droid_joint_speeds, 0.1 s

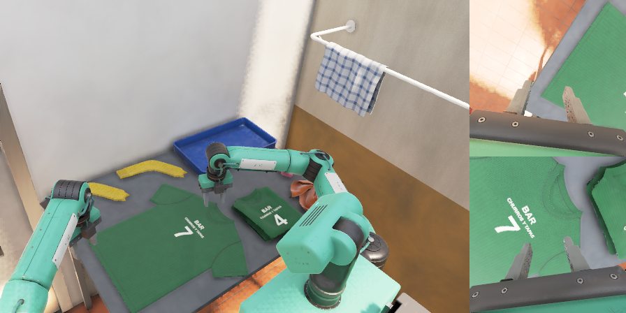R joints 88 36 -78 98 -90 101 -98, 597 -157 145, 0 0 -100, -35 -94 0, 50. L joints 111 49 -100 92 -76 95 -118, 618 304 216, 0 0 -100, 33 -95 0, 50. Torso joints 534. Base. Camera -117 493 1100, 55 -57 -61, -66 -74 9

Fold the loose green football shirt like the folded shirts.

[0.00, 0.01, -0.05, -0.17, -0.09, 0.02, 0.34, 0.54, -0.10, -0.17, -0.04, -0.19, -0.01, -0.07, 0.56, 0.54, 0.003, 0.000, 0.000, 0.00]
